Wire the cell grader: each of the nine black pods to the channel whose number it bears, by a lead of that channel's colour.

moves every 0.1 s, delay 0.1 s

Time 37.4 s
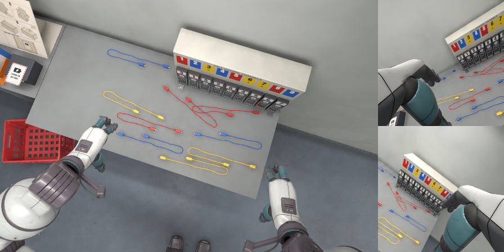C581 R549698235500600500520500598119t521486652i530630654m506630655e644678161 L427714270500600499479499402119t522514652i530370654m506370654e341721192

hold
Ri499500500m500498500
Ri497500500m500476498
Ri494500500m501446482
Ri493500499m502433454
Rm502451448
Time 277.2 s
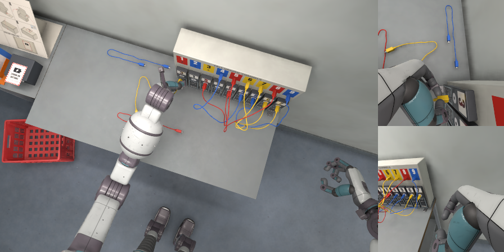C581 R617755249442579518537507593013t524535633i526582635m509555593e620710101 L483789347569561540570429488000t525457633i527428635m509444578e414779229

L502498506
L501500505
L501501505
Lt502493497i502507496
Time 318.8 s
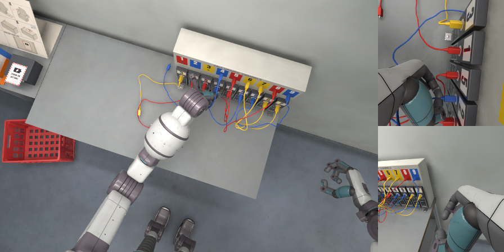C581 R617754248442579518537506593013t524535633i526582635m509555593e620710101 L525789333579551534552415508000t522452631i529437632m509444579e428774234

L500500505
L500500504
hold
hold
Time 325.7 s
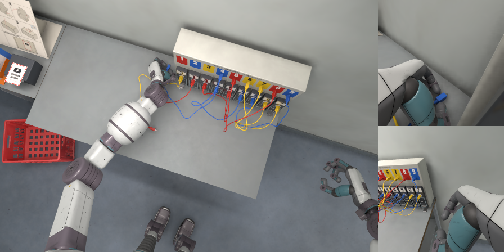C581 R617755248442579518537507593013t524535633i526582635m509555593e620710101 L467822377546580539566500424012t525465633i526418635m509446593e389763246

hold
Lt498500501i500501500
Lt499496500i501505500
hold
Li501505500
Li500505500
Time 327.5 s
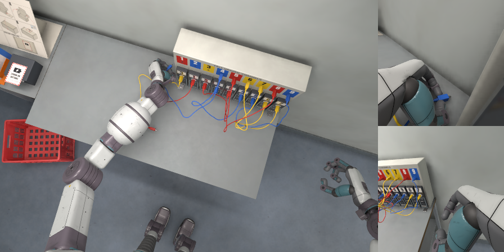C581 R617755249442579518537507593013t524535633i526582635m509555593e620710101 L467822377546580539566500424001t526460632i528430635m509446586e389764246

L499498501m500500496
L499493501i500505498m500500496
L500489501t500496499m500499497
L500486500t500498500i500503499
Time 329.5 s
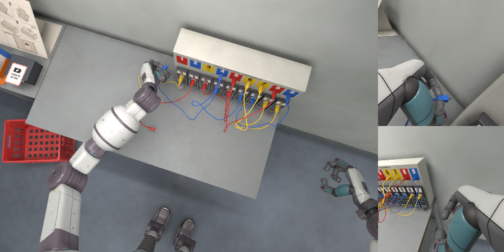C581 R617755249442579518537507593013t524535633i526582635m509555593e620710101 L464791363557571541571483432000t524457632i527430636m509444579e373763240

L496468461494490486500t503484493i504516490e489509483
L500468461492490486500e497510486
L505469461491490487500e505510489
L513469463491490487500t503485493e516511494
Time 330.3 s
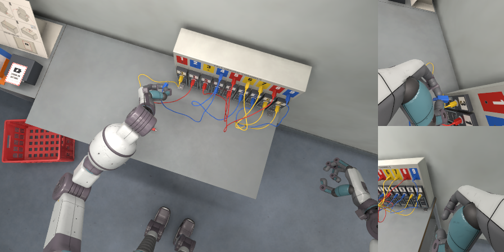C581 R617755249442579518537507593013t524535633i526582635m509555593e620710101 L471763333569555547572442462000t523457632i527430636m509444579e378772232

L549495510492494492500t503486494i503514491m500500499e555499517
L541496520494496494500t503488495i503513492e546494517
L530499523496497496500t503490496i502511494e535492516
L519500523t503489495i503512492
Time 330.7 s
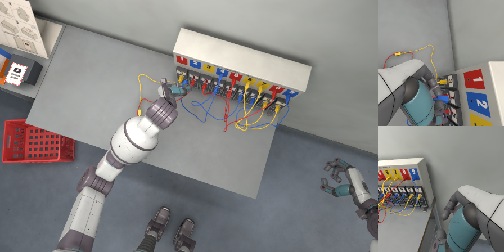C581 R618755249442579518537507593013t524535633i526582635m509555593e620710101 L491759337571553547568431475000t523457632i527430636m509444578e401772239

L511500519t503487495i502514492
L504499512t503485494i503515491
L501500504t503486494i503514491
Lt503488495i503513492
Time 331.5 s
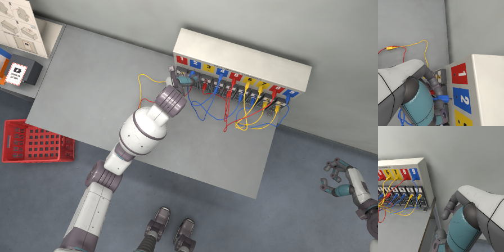C581 R617755249442579518537507593013t524535633i526582635m509555593e620710101 L497759344571552547567429477000t523457632i528430636m509444577e408769243

L499501500
hold
hold
hold
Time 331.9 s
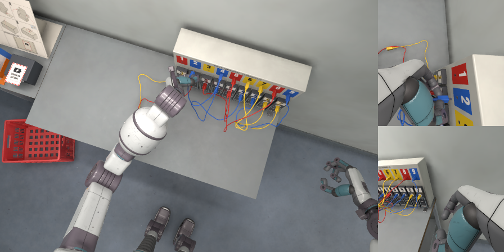C581 R617755249442579518537507593013t524535633i526582635m509555593e620710101 L497759344571552547567429477000t523457633i527430636m509444578e408769243

hold
hold
hold
L502499503498495501500
L505499507497490501500
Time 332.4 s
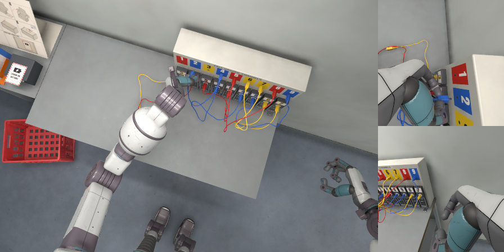C581 R617755249442579518537507593013t524535633i526582635m509555593e620710101 L497759345571552548567429478000t523457633i527430636m509444578e408769243

L506500507497492501500t503492497i502508495
L504502506t502493497
L502500506
L501499505
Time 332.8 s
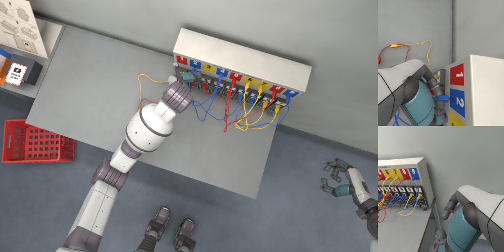C581 R618755249442579518537507593013t524535633i526582635m509555593e620710101 L499759348566555552570430486000t524457633i528430636m509444578e414767245

L501500505
L502500505
L502500504t502492497i501509495
Lt503490497i502511494
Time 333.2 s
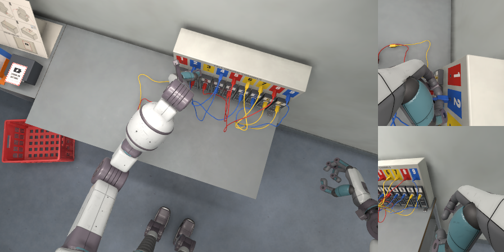C581 R617754248442579518537507593013t524535633i526582635m509555593e620710101 L499759349566555552570430486000t523457632i528429636m509444578e415766246

Lt503489496i502513493
Lt504487495i503514492
L501500503t504486494i503516491
Lt504485493i503516490
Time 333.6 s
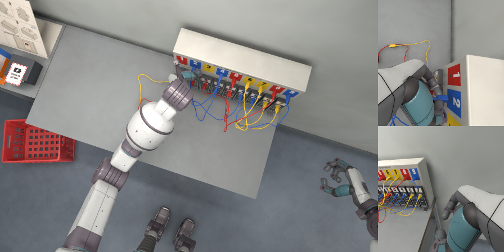C581 R617754249442579518537507593013t524535633i526582635m509555593e620710101 L499759349566555552570430486000t523457632i528429636m509444578e415766246

hold
hold
hold
hold
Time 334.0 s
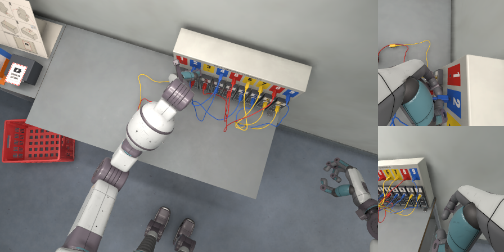C581 R617754249442579518537507593013t524535633i526582635m509555593e620710101 L499759349566555552570430486000t523456632i528429636m509444578e415766246

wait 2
L501500502501499500500t503482491i503520488
L501500501501498500500t505475486i505526482
L502500500501498500500t505474485i505527481
L502500501501498500500t505473485
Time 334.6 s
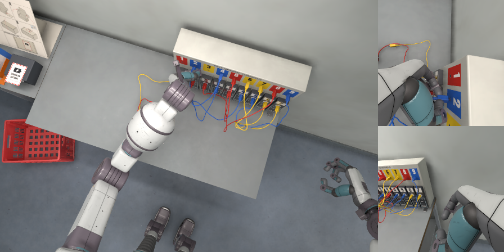C581 R617754249442579518537507593013t524535633i526582635m509555593e620710101 L499759349565554553570430487000t523456632i528429636m509444578e415767246

Li506528480
L502500503e499498503
L502500505e500496504
L502500507e501496503
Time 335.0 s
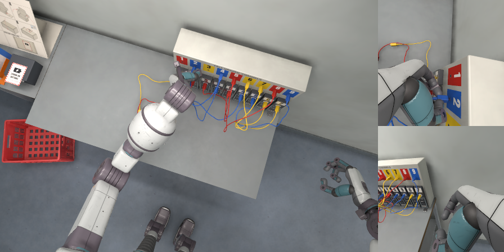C581 R617755249442579518537507593013t524535633i526582635m509555593e620710101 L499759349564554555570430488000t523456632i527429636m509444578e416767246

L503500508e503496503
L504500509e503497504
L504500510e504496505
L504500510e504496504
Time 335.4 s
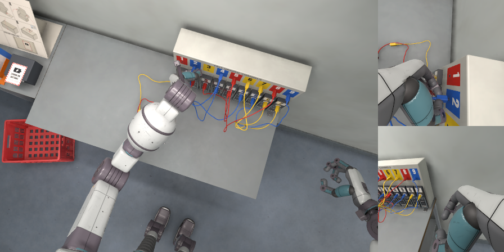C581 R617754248442579518537507593013t524535633i526582635m509555593e620710101 L499759350564554555570430488000t522455632i527429637m509444578e416766246

L503499509e502496503
hold
hold
hold
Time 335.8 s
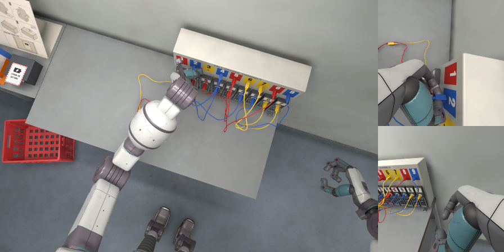C581 R617755249442579518537507593013t524535633i526582635m509555593e620710101 L500759352564554555570430488000t521455632i527429636m509444578e417765247

hold
hold
L500500502
L500500501t506481489i505521485m500501503
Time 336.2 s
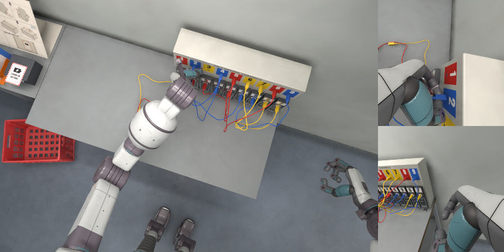C581 R617754249442579518537507593013t524535633i526582635m509555593e620710101 L500759352564554555570430488000t521455632i527429636m509444578e417765247

L500500501500500500500t504496497i501505494m500501507
Lt503508502i499491499m500501512
L500499500t503511503i499489500m500499510
L499499499t503512503i499488501m499499510
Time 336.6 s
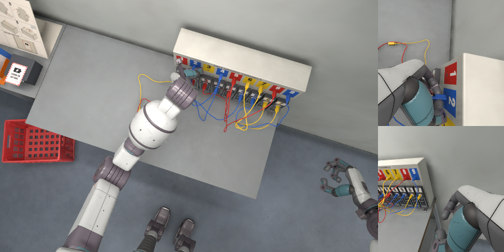C581 R617755249442579518537507593013t524535633i526582635m509555593e620710101 L501759352564554555570430488002t523458632i527425635m509446586e417765247

L493498496t501505500i499494500m499499509
L486494495i500499500m499500508
L476488498
L467484503501501500500i500502500m500500499e476497504
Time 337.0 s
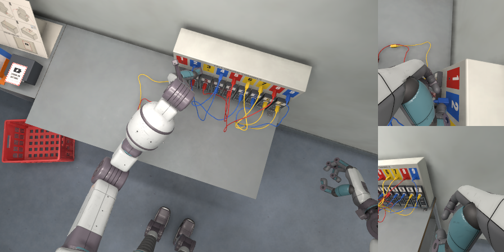C581 R617755249442579517537507593013t524535633i526582635m509555593e620710101 L497758350563554555570430488014t525466633i526417635m508445597e415766246

L458485508502506502500m501501498e463494505
L451488513503512504500m501501497e453492505
L451490513504516505500m500500498e449492501
L454496510505518505500m500500498e448493497
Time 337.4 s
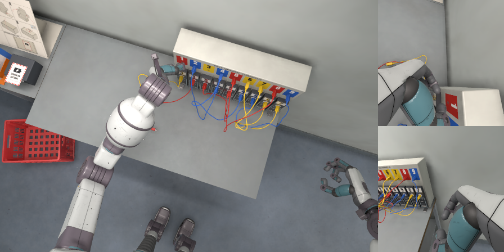C581 R617755249442579518537507593013t524535633i526582635m509555593e620710101 L479752354567555550571433477013t525466633i526418635m509446595e400764248

L458499506506519504500e448494492
L461503502506519504500m500500499e449494489
L464505499506518504500e451494486
L466508497506518503500
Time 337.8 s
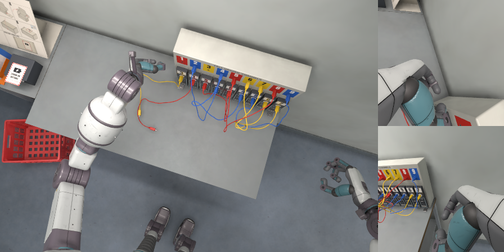C581 R617755249442579518537507593013t524535633i526582635m509555593e620710101 L462752355575556535566441453013t525466633i526418635m509446593e379761245

L468509495507518503500
L470511492507519503500
L472514489507519503500
L474515487507518502500
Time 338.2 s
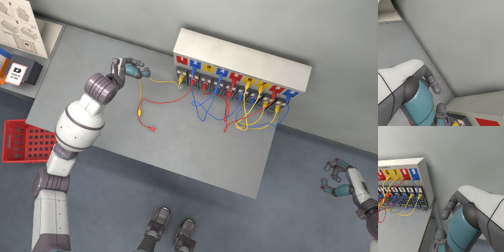C581 R617755249442579518537507593013t524535633i526582635m509555593e620710101 L449757352580558519553450432013t525466633i526418635m508446593e360758238

L476517485507518502500
L478517484507518503500
L480519482507518503500
L482520480507518503500
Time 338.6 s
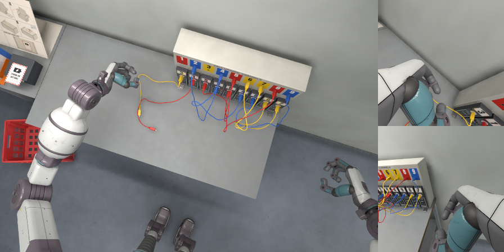C581 R617755249442579518537507593013t524535633i526582635m509555593e620710101 L439764345580560504534460415013t525466633i526418635m508446593e345756228

L484521479507518503500
L486522477507518503500
L488524475508517504500
L490525473509517505500
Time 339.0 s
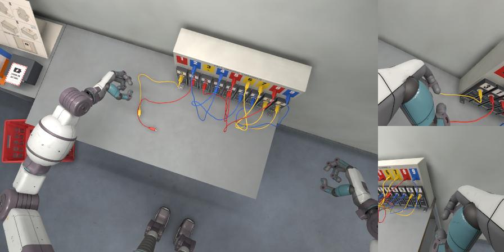C581 R617755249442579518537507593013t524535633i526582635m509555593e620710101 L432773335576564490512471405013t525466633i526418635m508446593e334752219

L493527471509517505500
L496530469509517505500
L500533467509516505500
L504535465510515505500
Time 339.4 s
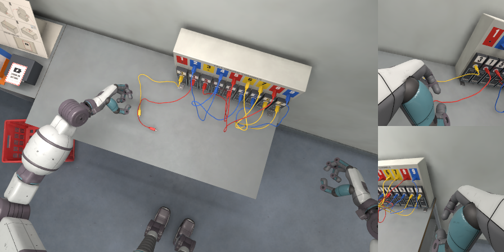C581 R617755249442579518537507593013t524535633i526582635m509555593e620710101 L429786321567572482490485402013t525466633i526418635m508446593e327750210

L510538464510514505500
L515540466509512504500
L518539473507509503500
L518535481505505502500
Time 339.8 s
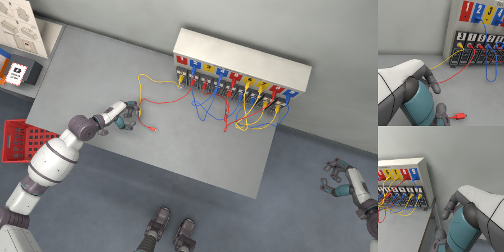C581 R617755249442579518537507593013t524535633i526582635m509555593e620710101 L433802307559579481472498404013t525466633i526418635m508446593e325753201

L514529489502503501500
L509524495500501500500
L504513499
hold
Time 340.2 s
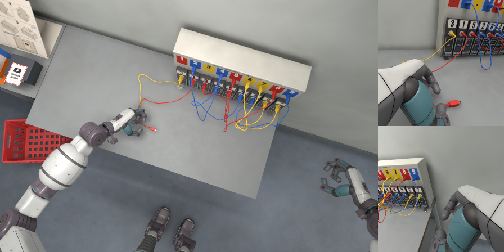C581 R617755249442579518537507593013t524535633i526582635m509555593e620710101 L439814303557580481469500405013t525466633i526418635m508446593e329758198

L500500500
hold
L501501500
L506502499
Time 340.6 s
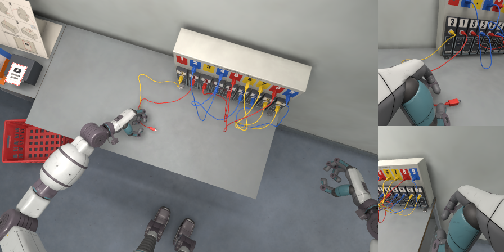C581 R617755249442579518537507593013t524535633i526582635m509555593e620710101 L439814303557580481469500405013t525466633i526418635m508446593e330759198

L513505497500501500500
L517508495
L516510496500501500500
L512511497
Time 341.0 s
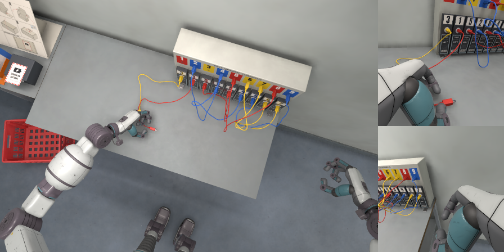C581 R617755249442579518537507593013t524535633i526582635m509555593e620710101 L444817301557580481468500405013t525466633i526418635m508446593e333762198

L508512498
L504511498
L502508499
L500504500
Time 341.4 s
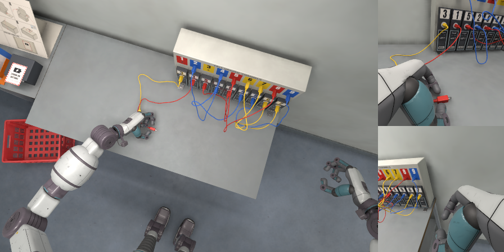C581 R617755249442579518537507593013t524535633i526582635m509555593e620710101 L447821300557580480468500405013t525466633i526418635m508446593e336765198

hold
Lt499499500
hold
Li500502500
Lt499495500i501505500
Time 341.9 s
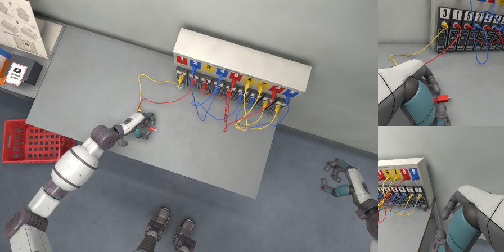C581 R617755249442579518537507593013t524535633i526582635m509555593e620710101 L447821300557580480468500405013t525466633i526418635m508446593e336765198

hold
Li501505500
Li500505500
Li500505500
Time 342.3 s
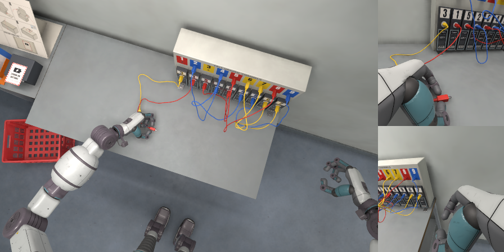C581 R617755249442579518537507593013t524535633i526582635m509555593e620710101 L447821300557580480468500405007t526462633i527423635m508446593e336765198

Lt498498500i500505500
Lt499497500i501505500
Lt499496500i501505500
Lt499500500i500501499
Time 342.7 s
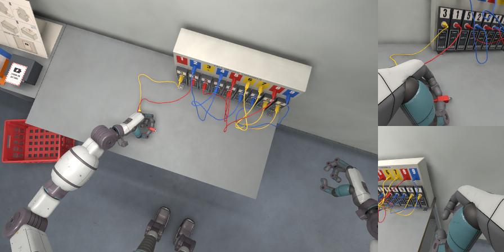C581 R617755249442579518537507593013t524535633i526582635m509555593e620710101 L447821300557580480468500405003t525461633i527429636m508446593e336765198

Lt499497499i500503498m500500499
Lt499494498i501505497m500501496
hold
Li501505498m500500496
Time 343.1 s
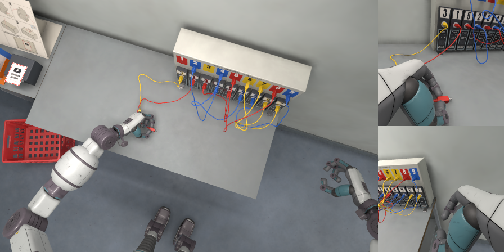C581 R617755249442579518537507593013t524535633i526582635m509555593e620710101 L447821300557580480468500405001t525460633i527431635m508446592e336765198

Lm500500496
L500498500m500500496
L500494500m500500496
L500490501m500500496
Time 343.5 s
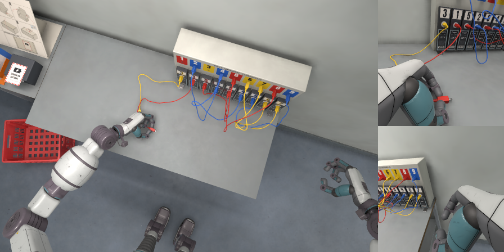C581 R617755249442579518537507593013t524535633i526582635m509555593e620710101 L447821300557580480468500405000t525459633i527431635m509446586e336765198

L500487500t500497499i500503498m500500496
L500485500t500498500i500503499m500499498
L500485500
L500490500m500499501
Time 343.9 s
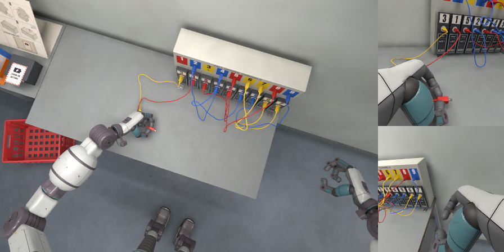C581 R617754249442579518537507593013t524535633i526582635m509555593e620710101 L447816300557580481468500405001t524459633i527430636m509446582e335764198

L500496500t501497499m500500502
hold
L500500500
hold
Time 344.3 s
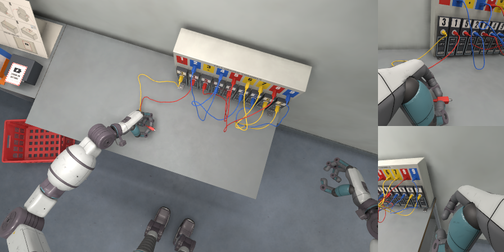C581 R617755249442579518537507593013t524535633i526582635m509555593e620710101 L447813300557580480468500405001t524460633i527430636m509446583e334763199

L500499500i501504498
L501491501499499500500t501494498i501506497
L502481503497498501500t501492497i501507496m500499498
L504472508494495501500m500499497
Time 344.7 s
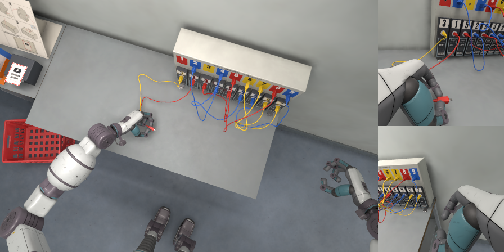C581 R617755249442579518537507593013t524535633i526582635m509555593e620710101 L447811301557580480469499405001t524459633i527431636m509446583e334763199

L506468514492492502500t501491497i502508496
L508467519489489502500t501491496i502509495m500500497
L509469522488487502500t501489495i502511494
L509473522488486501500t501488495i502513493
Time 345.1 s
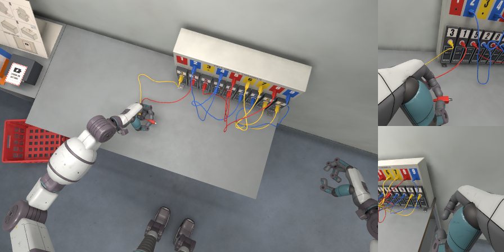C581 R617755249442579518537507593013t524535633i526582635m509555593e620710101 L450797307558578477481485403000t525458633i528431636m509445580e337762206

L509476521489485501500t502486494i503514492
L508479519489484501500t502485493i503515491m500499500
L508481517490484501500t502483492i502517490
L507483516491484501500
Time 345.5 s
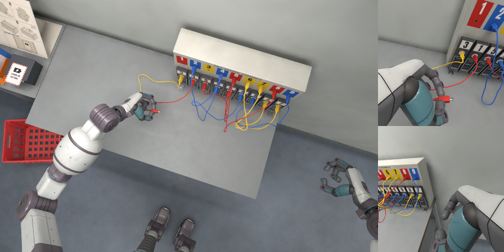C581 R617755249442579518537507593013t524535633i526582635m509555593e620710101 L454788315563575477503469405000t524458633i533432636m509444579e345764216

L508484515492483500500
L509485513492483499500t504484492
L509485511492483499500
L509485510493482500500
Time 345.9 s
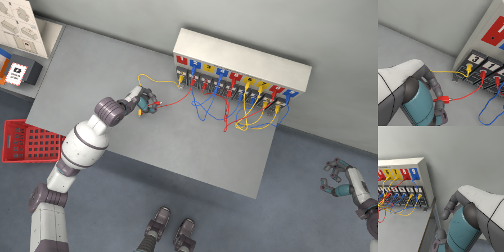C581 R617755249442579517537507593013t524535633i526582635m509555593e620710101 L458781322568572484525457413000t523458633i528431637m509444579e355766222

L510486509494482500500
L511487508494482499500
L512488508494482498500
L512488507494482498500
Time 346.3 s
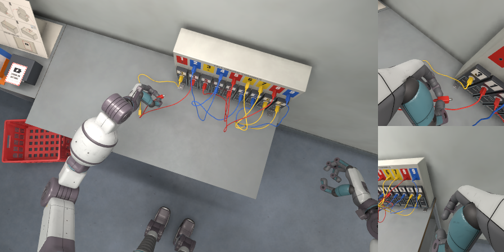C581 R617755249442579518537507593013t524535633i526582635m509555593e620710101 L462775326572569496546448428000t524458633i528431636m509444579e365769227

L512489507494483498500
L513488507495483498500
L513489507495482498500
L514489508496482498500
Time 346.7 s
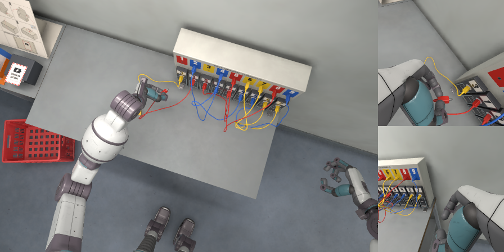C581 R617755249442579518537507593013t524535633i526582635m509555593e620710101 L467769330574567509560441446000t524458633i528431636m509444579e377771231

L515489509496482497500
L516489509496482497500e532500511
L516489511496481497500e532498512
L516490513497482497500
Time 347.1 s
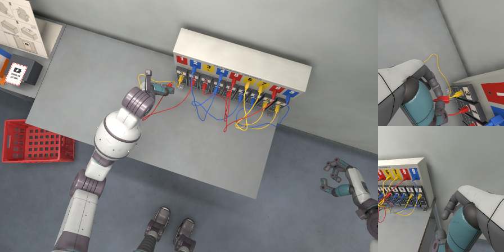C581 R617755249442579517537507593013t524535633i526582635m509555593e620710101 L473765334572565525569435468000t524458633i528431636m509444579e391773236

L517491514497483496500
L517492517497485496500
L517493519498487497500
L513495520499492499500
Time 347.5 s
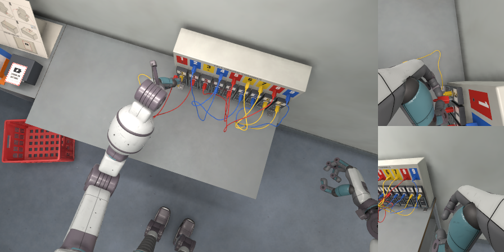C581 R617755249442579518537507593013t524535633i526582635m509555593e620710101 L480761342568562539571430488000t524458633i528431636m509444579e405771240

L510497519
L505499512t504485493i502515490m500500499
L501500504t504489495i502512493
Lt503493497i500509495
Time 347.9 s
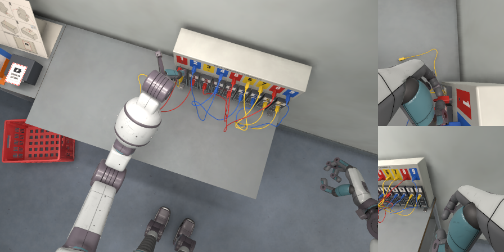C581 R617755249442579518537507593013t524535633i526582635m509555593e620710101 L484760348566562541571430492000t525458633i531431636m509444578e412767245

Li498509495
hold
Li500508496
hold
